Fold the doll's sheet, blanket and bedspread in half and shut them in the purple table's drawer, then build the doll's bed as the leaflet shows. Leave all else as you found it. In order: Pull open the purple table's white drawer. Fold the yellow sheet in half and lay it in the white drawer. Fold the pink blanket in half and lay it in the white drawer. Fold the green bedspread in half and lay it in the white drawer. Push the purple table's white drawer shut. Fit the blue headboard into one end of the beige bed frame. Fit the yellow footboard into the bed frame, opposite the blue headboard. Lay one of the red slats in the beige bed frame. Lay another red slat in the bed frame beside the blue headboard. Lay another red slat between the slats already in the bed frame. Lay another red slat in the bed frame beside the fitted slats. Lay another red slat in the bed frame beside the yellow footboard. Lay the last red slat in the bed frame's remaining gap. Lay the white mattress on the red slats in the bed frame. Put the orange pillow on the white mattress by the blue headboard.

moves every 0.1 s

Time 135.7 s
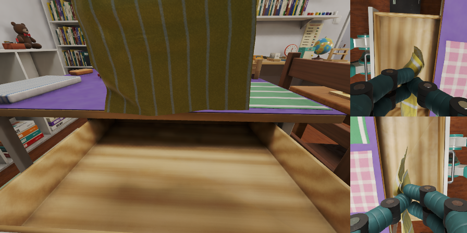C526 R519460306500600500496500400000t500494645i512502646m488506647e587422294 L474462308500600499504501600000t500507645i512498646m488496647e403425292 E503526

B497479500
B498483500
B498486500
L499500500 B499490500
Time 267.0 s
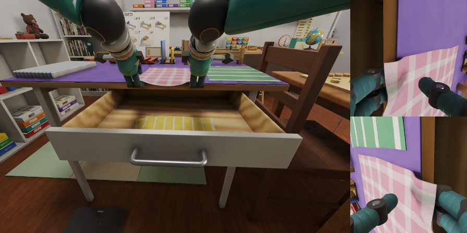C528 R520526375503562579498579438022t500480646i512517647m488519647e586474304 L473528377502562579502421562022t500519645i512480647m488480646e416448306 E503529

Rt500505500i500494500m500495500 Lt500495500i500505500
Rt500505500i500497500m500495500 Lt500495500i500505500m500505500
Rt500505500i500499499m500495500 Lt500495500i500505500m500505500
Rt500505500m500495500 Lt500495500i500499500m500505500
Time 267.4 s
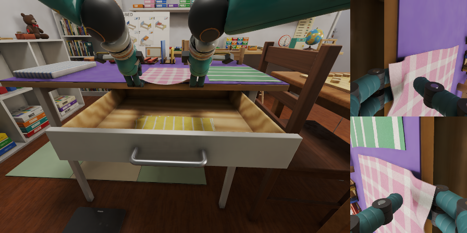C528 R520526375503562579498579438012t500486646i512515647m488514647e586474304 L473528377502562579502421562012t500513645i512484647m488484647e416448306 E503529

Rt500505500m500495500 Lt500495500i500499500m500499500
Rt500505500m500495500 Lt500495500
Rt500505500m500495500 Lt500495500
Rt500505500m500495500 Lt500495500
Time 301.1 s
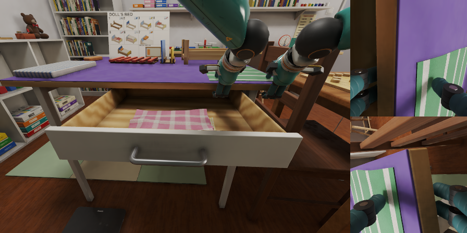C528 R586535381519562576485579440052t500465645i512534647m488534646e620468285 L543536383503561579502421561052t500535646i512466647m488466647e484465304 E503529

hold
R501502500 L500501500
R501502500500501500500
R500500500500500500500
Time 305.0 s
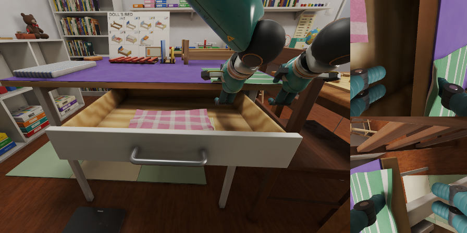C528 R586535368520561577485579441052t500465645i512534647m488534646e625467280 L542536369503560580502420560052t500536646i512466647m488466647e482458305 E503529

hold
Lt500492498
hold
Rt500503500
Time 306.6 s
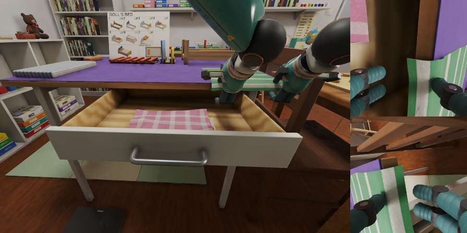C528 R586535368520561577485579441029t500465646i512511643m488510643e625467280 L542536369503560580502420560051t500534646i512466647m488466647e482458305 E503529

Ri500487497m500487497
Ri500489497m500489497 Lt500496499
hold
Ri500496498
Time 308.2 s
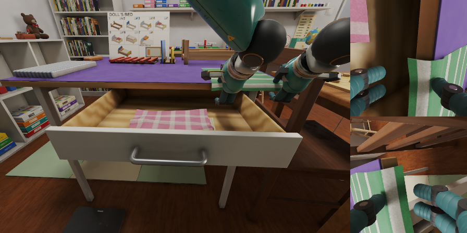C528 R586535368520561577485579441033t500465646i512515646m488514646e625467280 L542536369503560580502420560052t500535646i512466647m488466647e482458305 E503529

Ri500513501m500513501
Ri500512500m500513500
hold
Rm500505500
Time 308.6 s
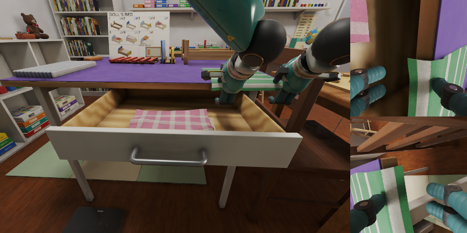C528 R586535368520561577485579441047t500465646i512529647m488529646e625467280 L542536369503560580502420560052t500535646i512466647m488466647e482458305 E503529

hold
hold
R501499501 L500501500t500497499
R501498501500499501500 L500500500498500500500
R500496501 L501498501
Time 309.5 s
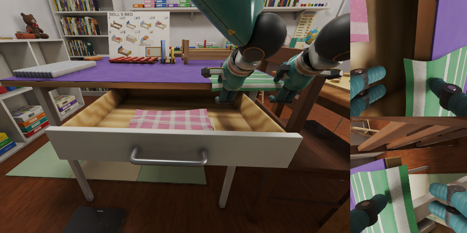C528 R586534368518562577485579440047t500467645i512531646m488531647e626466279 L542536369503563578502422563049t500532645i512466647m488466647e481457305 E503529

hold
Lt500502500
R500500501t500501500m500499500 L500500501t500499500i500501500m500501500
R501500502500498500500t500506499i500496499m500496499 L500500503t500491498i500507499m500507499
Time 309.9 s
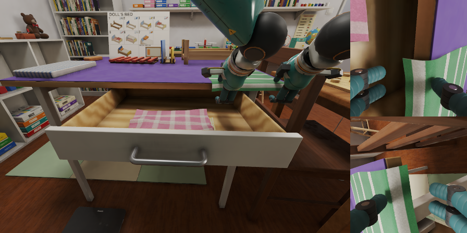C528 R586533368518562576485578440047t500467645i512531646m488531647e625466279 L542535369503562578502422562051t500535646i512466647m488466647e481457305 E503529

R501500504500497500500t500501500i500499500m500499500 L500499504t500496500i500504500m500504500
R502500505501496500500t500501500 L500499505t500490498i500508499m500508499
R502499506501495500500 L500499507501500500500t500502501i500500501m500500501
R503499506500495499500 L501499507i500499500m500499500
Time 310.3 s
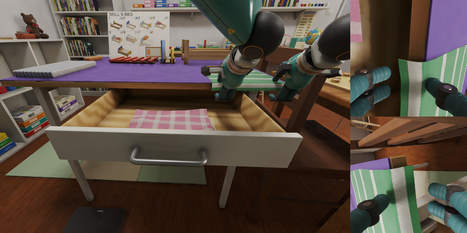C528 R586533371514561578488579440043t500469645i512530646m488529646e626466278 L542535372502562578502422562037t500527644i512472646m488472646e481458305 E503529

R503499506500495499500 L501500507t500505501
R502500506500495500500 L501499507t500502500
R502500506500495500500 L500499506
R502499505500496500500 L500499505
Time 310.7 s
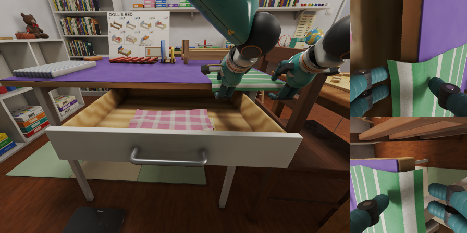C528 R587533373509561578493579439044t500469645i512530646m488529646e627465278 L542534374502562579502421562044t500531645i512470646m488470646e481459305 E503529

R501500504500497500500 L500499505
hold
hold
hold
R500499499 L501499499
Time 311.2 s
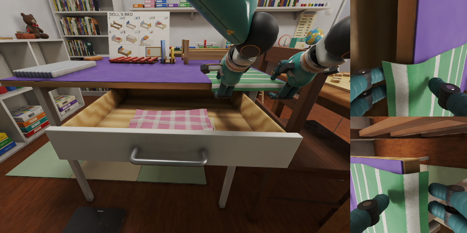C528 R587533374507561579495579439044t500469645i512530646m488529646e627464278 L542534376503562579502421562044t500531645i512470646m488470646e481460305 E503529

R500498499 L501498499501500500500
R500496498 L501497498
R500495498 L500496498
R500494498 L500495498
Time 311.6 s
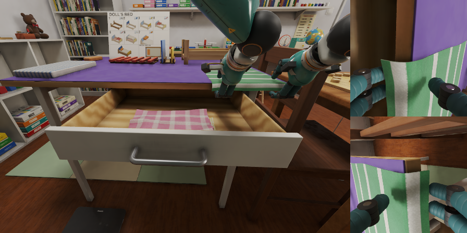C528 R587532373507561579495579439044t500469645i512530646m488529646e627464277 L543533375503561579502421561044t500531645i512470646m488470646e481459305 E503529

R500494499 L500495498
R500495499 L499495498
R500495498 L499495498
R500495497 L500495498
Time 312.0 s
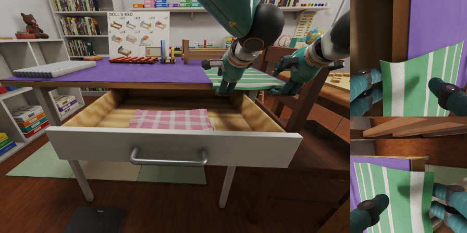C528 R587529373507561579495579439044t500469645i512530646m488529646e628462276 L543531374503561579502421561044t500531645i512470646m488470646e481456305 E503529

R500495497 L500495497
R500496497 L500495497
R500495496 L500495496
R500495497 L500496497
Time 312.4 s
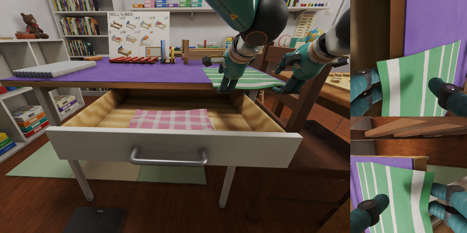C528 R587527371507561579495579439044t500469645i512530646m488529646e629461275 L543529373503561579502421561044t500531645i512470646m488470646e480454305 E503529

R500495497 L500496497
R500497498 L500497498
R500497499 L500497499
hold
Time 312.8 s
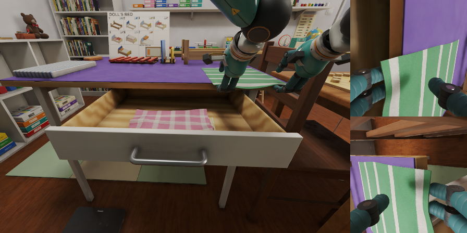C528 R587526370507561579495579439044t500469645i512530646m488529646e629460274 L543527372503561579502421561044t500531645i512470646m488470646e480453306 E503529

hold
hold
R500500502 L500500501
R500500504 L500500503
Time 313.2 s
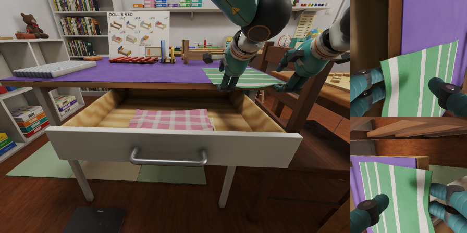C528 R587525371507561579495579439044t500469645i512530646m488529646e629460274 L543527372502561579502421561044t500531645i512470646m488470646e480453306 E503529

R500500505 L500500505
R500501505500501501500 L500500505
R499501504 L500500504
R499500503 L500500504500501499500
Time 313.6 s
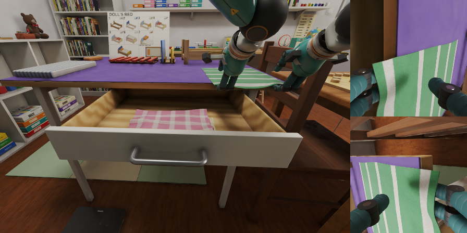C528 R587526373507561579494579439044t500469645i512530646m488529646e628460276 L543527374503561579502421561044t500531645i512470646m488470646e480454306 E503529

R500500502
R500500501
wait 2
Rt500505500i500495500m500495500 Lt500495500i500505500m500505500
hold
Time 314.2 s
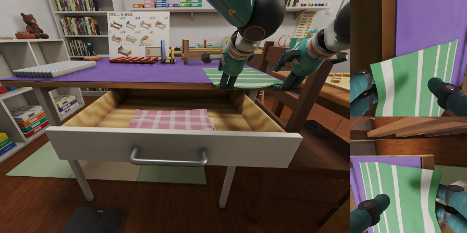C528 R587526373507561579494579439040t500471645i512528646m488528646e628460276 L543527374504561579502421561040t500529645i512472646m488472646e479454306 E503529

hold
Rt500505500i500496500m500495500 Lt500495500i500505500m500505500
Rt500504500i500496500m500495500 Lt500495500i500505500m500505500
Rt500504500i500496500
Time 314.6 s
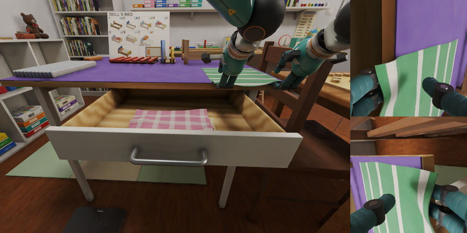C528 R587526373507561579494579439029t500477645i512523646m488522646e628460276 L543527374504561579502421561029t500523645i512478646m488477646e479454306 E503529

Rt500504500i500496500m500495500 Lt500496500i500505500m500505500
Rt500504500i500496500m500495500 Lt500496500i500505500m500504500
Rt500504500i500496500 Lt500496500m500504500
Rt500504500i500496500m500501500 Lt500496500i500505500m500505500
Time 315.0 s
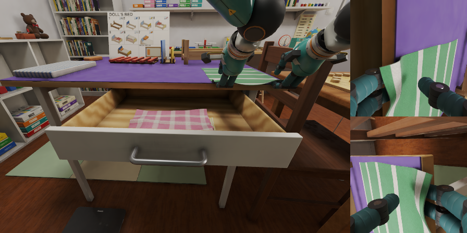C528 R587526373507562579494579439021t500481645i512519646m488519647e628460276 L543527374504561579502421561020t500519645i512482647m488482646e479454306 E503529

Rt500504500i500496500 Lt500496500i500500501
Rt500504500i500496500 Lt500496500i500499500m500499500
Rt500504500i500496500 Lt500496500i500499500m500499500
Rt500504500i500496500 Lt500496501
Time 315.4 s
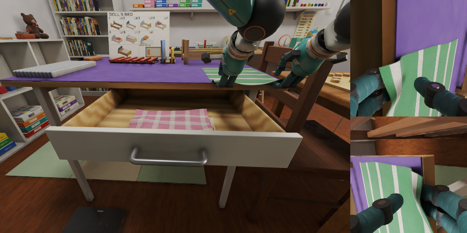C528 R587525373507561579494579439015t500486645i512515646m488521647e628460276 L543527374504561579502421561015t500514645i512482647m488482647e479454306 E503529

Rt500504500i500496500 Lt500496500
Rt500504500i500496500 Lt500495500
Rt500504500i500496500 Lt500494500
Rt500504500i500496500 Lt500495500
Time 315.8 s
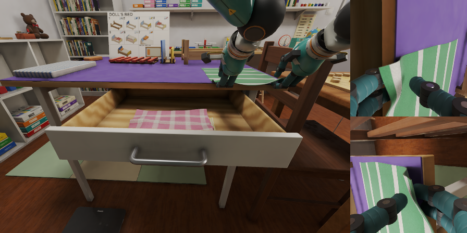C528 R587525373507561579494579439009t500490645i512511646m488521647e628460276 L543527374504561579502421561010t500510646i512482647m488482647e479454306 E503529

Rt500504500i500496500 Lt500495500
Rt500504500i500495500 Lt500495500
Rt500504500i500495500 Lt500495500
Rt500504500i500495500 Lt500497498i500504499m500504499
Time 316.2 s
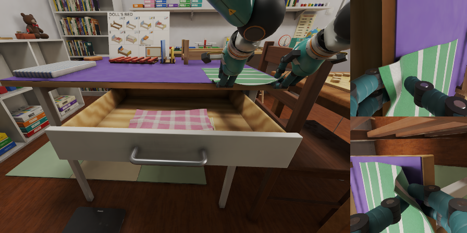C528 R587526373507561579494579439003t500494646i512507647m488521647e628460276 L543527374504561579502421561004t500503646i512482647m488482647e479454306 E503529

Rt500505500i500494500 Lt500495497i500507498m500506498
Rt500503499i500496499m500499500
Rt500512494i500490495m500491497 Lm500505499
Rt500522487i500481490m500482494
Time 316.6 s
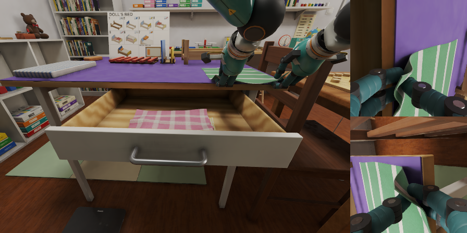C528 R587526373507562579494579439000t500496646i512507648m488519646e628460276 L542527375504561579502421561000t500500643i512487646m488486645e479454306 E503529

Rt500522487i500480490m500482494 Lt500498499i500503499m500503499
R501499501500500500500t500517491i500483492m500488496 Lt500497499i500504499
Rt500515491i500482491m500494498 Lt500496498m500504499
R501501499t500516491i500481491m500494498 L499501499t500495498i500505499m500504499
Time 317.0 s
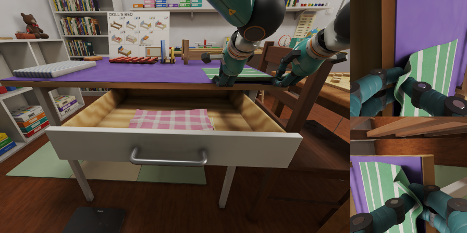C528 R587526373507562578494579439000t500499644i512507648m488510644e628460276 L543527374504561579502421561000t500500643i512487646m488487645e479454306 E503529

R500501498t500517490m500493498 L499501498t500494497i500506498m500505498
R500501498t500518489i500480490m500492497 L499501498t500493497m500506498
R500501498t500519489i500479490 L500501499t500492496i500507498m500507498
R500502498t500519488i500478489m500491496 L500501499i500508497
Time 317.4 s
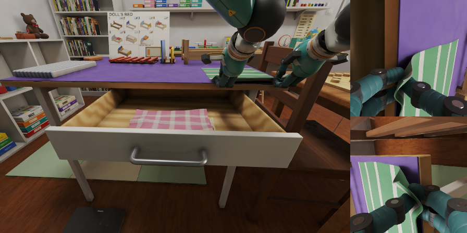C528 R587526372507562578494579439000t500499644i512507648m488510644e629460276 L543527374504561579502421561000t500499644i512488646m488487646e479454306 E503529

Rt500520488 L500502498t500491495m500508497
R500501498t500521487i500477488m500490495 Lt500490495i500509497m500509497
R500501498 L500501498t500489494i500510496m500510496
R501502498t500522486i500476487m500489495 L500501498t500488493
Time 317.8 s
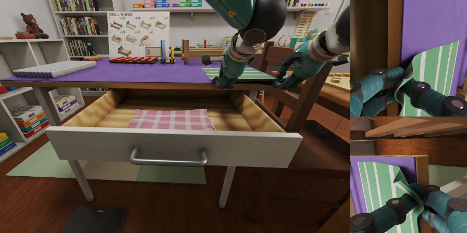C528 R587527372507562578494579439000t500500644i512507648m488510644e629461275 L543528373504561579502421561000t500499644i512488646m488488646e479454306 E503529

R500502498t500522485i500475487m500488495 L499501498i500511496m500511496e503497499
R500501498 L499501498t500487492i500512495
R500501498t500523484i500474486 L500501498t500486492m500512495
R501502498t500523485 L500502498t500485491i500512495m500513495
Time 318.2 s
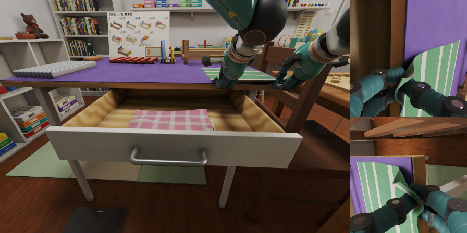C528 R587527371507562578494579439000t500500644i512507648m488510644e629461275 L542529372504561579502421561000t500499643i512488646m488488646e480453306 E503529

R501502498 Li500513495
R500501498 L499501499t500484490i500514494m500514494
R500501499 L499501499t500483490
Lt500483489i500515494m500515494
L500500500t500482488i500515493m500516493
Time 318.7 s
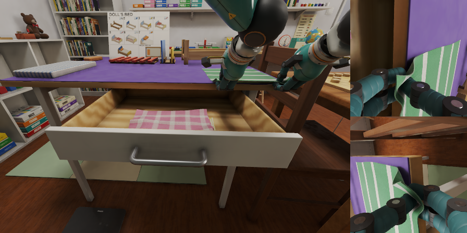C528 R587528370507562578494579439000t500500644i512507648m488510644e629461275 L542529372504561579502421561000t500498643i512489646m488488645e480453306 E503529

Lt500481488i500516493
Lt500481487m500517492
Lt500480487i500517492
Lt500480486i500518492m500518492
Lt500479486
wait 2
R500499499 L500499499499500500500
R500498498499499500500 L500498498
R500495498498499500500 L500495498498499501500
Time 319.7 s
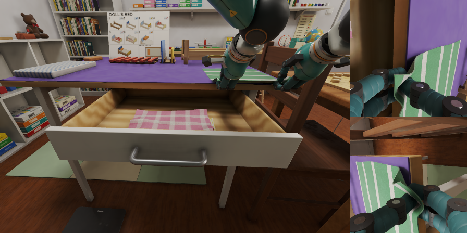C528 R587527370506562578494578438000t500500644i512507648m488510644e629461274 L542528371504562578502422562000t500498643i512489646m488488645e480453306 E503529

R500493497498498500500 L500493496497499501500
R500490495497498500500 L500490495497500500500
R500488494496497500500 L500489494496500500500
R499485494495497500500 L501486494495500501500
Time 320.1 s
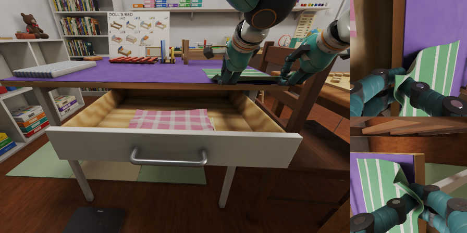C528 R587523367504566575497575434000t500501644i512507648m488510644e630457273 L543524369503566575502425566000t500498643i512489645m488488645e479449306 E503529

R500482495495498500500 L501483494494500501500
R499480496494499500500m500488495 L500480495494500500500
R498478497493500500500 L499478496494500500500
R498477498493500500500 L499477497493500500500
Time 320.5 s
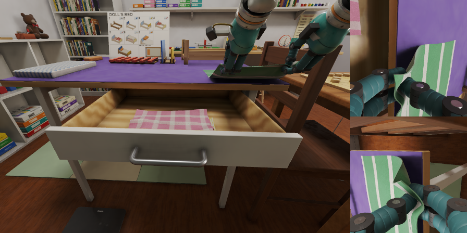C528 R586514365503573569498569428000t500501644i512507648m488510644e631451271 L542516366502573569503431573000t500498643i512489645m488488645e476444306 E503529

R498476498494500501500 L499476498493500500500
R498475499494500501500 L499475499494500500500
R498475499494500500500 L498475499494500501500
R498475499494500500500e495485502 L497475499494500501500
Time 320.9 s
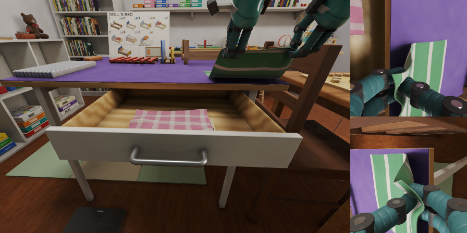C528 R585504364502578562498562422000t500501644i512507648m488509644e630446271 L542505366502579562503438579000t500498643i512489645m488488645e473438305 E503529

R497475499494500500500e495488503 L496476499494499500500
R497475500494500500500e495491504 L496476499494500500500
R497476500494500501500e495489503 L497475499495500500500
R497475499495500501500e494489504 L497476499495500500500
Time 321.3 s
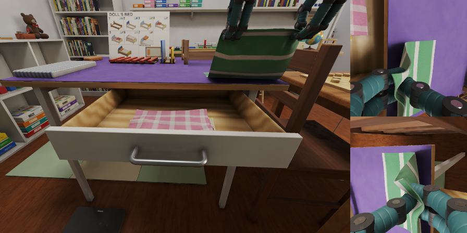C528 R584495364502583556498556417000t500501644i512507648m488509644e628441272 L540496365502583556503444583000t500498643i512489645m488488645e471433305 E503529

R496476498494500500500 L496477498494500501500
R495475499494500500500 L496475499494500501500
R495474499494501500500 L496474499494500500500
R495474499495501500500 L495474499494500500500
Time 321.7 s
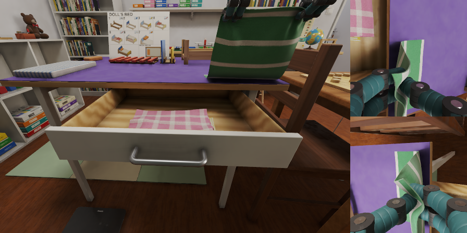C528 R582482363502588548497548412000t500501644i512507648m488509644e625437274 L538484364501588547503453588000t500498643i512489645m488489645e470430304 E503529

R494473499495500500500 L494473499495500500500
R493473499494500500500 L493473498495500500500
R492474499494500500500 L492474498495500500500
R492476499495500500500 L492476499495500501500
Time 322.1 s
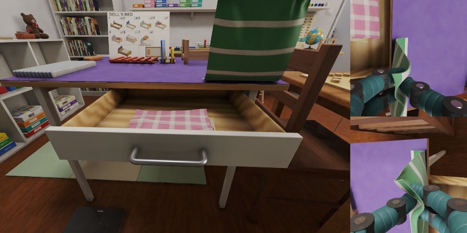C528 R579471362501591541498541409000t500501644i512507648m488509644e620433278 L535472363501591541503459591000t500498643i512489645m488489645e470426302 E503529

R492478498495500501500 L492478498495500501500
R491481498495500500500 L492481497495500500500
R490484498495501500500 L490484497495500500500
R487487497495501500500e487490507 L487486497495500500500
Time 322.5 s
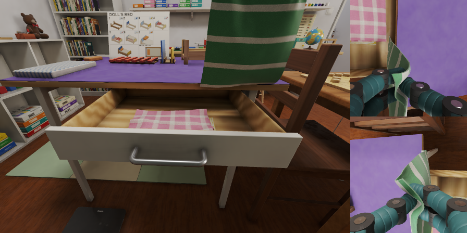C528 R575464361501594534497534406000t500501644i512507648m488509644e615430282 L531465362501594534503466594000t500498643i512490645m488489645e470423301 E503529

R485488495495500500500 L485488496495499500500
R482489493496500500500 L483489493495500501500
R480490493496500500500 L480490492495500501500
R478491491496500500500 L477491491496500500500
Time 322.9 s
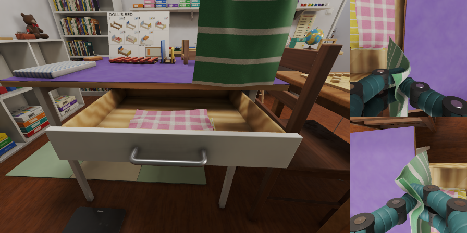C528 R567459358501596528497528404000t500501644i512507648m488509644e610426285 L523460359500596527503473596000t500498643i512490645m488489645e465421301 E503529

R476492490496500500500m500488495 L476493490496500500500
R476494490496500501500 L476495490496500500500
R476496490496500501500 L477496490496500500500e475493499
R477498490497500500500e489494504 L477498489
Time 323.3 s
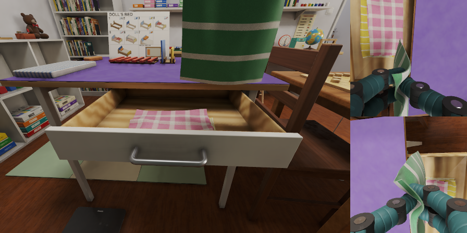C528 R557457353501597523497523403000t500501644i512507648m488509644e604424287 L513458355501597523503477597000t500498643i512490645m488489645e453418301 E503529

R478499489498500500500e490493503 L478499489498500501500
R478500489498500500500 L478500489498500501500
R478501489 L478501489498500500500
R478501489498500501500 L478501489498500500500
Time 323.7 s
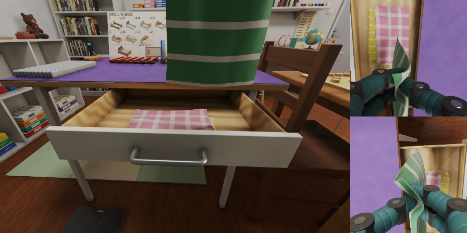C528 R549457349501598521497521402000t500501644i512507648m488509644e600422289 L505458350500598521503479598000t500498643i512490645m488489645e442416301 E503529

R478502488 L478502488498500500500
R478502488 L479503487498500500500
R478503487499500500500 L479503487
R479503487498500500500 L479503487498500500500
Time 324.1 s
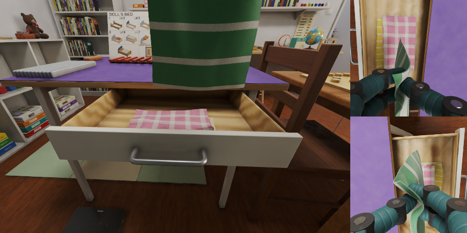C528 R540458344501598519497519402000t500501644i512507648m488509644e597421290 L496459345500598519503481598000t500498643i512490645m488489645e431416299 E503529

R480503487e491495502 L480503487
R481504488e492495501 L481504488
R481504488499500501500e492497502 L482505488499500501500
R483507487 L483507488498500501500
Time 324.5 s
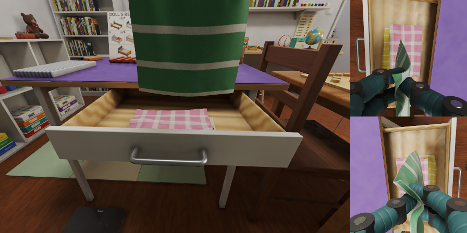C528 R530459337500599517497517402000t500501644i512507648m488509643e593420291 L487461339500598517504483598000t500498643i512490645m488489645e421416296 E503529

R485508488499500500500 L484508488
R486511489 L486510489
R487512490499500500500 L488511490499500500500
R490512492 L491512492
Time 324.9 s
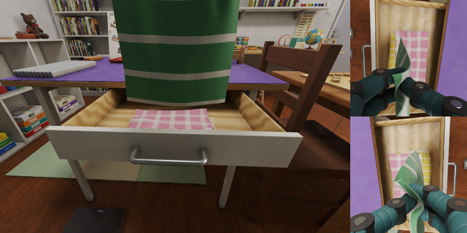C528 R525464333501599516497516401000t500501644i512507648m488509643e591420293 L481465334500599516503484599000t500498643i512490645m488489645e414418294 E503529

R493510493499500500500 L493511493499500500500e490501496
R494508495 L494509494
R495506495 L495506495499500500500
R497505497 L497505497
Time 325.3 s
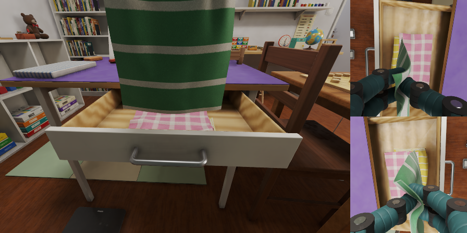C528 R522468330501599516497516401000t500501644i512507648m488509643e590421294 L478469331500599515503485599000t500498643i512490645m488489645e411419292 E503529

R498503499 L498503499
hold
hold
hold
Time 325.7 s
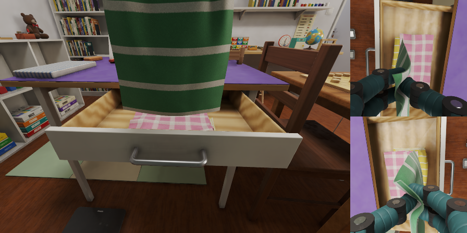C528 R522468330501599516497516401000t500501644i512507648m488509643e590422294 L478470331500599515503485599000t500498643i512490645m488489645e410419292 E503529

hold
hold
hold
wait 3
R500501499 L500501499
